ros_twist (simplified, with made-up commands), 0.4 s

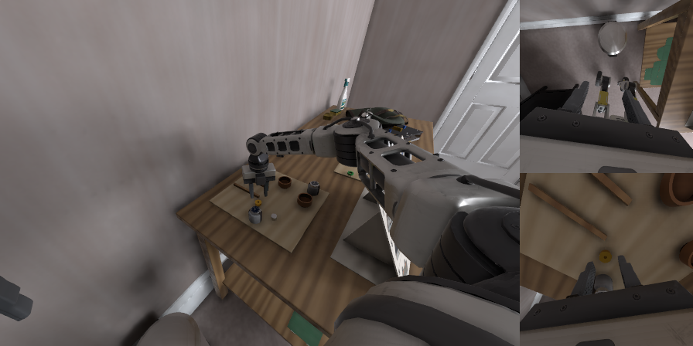R 536 -356 844, -1 0 -100, -43 -90 0, 42. L 344 164 1066, 0 0 -100, 1 -100 0, 61. Base. Head -36 36. Camera 111 -52 1321, 65 -48 -59, -59 -81 0

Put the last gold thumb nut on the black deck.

right_twist: {linear: {x: 0.001, y: -0.001, z: -0.020}, angular: {x: 0.00, y: 0.00, z: 0.00}}
right_gripper: {position: 0.042}
left_twist: {linear: {x: 0.000, y: 0.000, z: 0.000}, angular: {x: 0.00, y: 0.00, z: 0.00}}
left_gripper: {position: 0.061}
cmd_vel: {linear: {x: 0.000, y: 0.000}, angular: {z: 0.000}}
head: {pan: 0.00, tilt: 0.00}
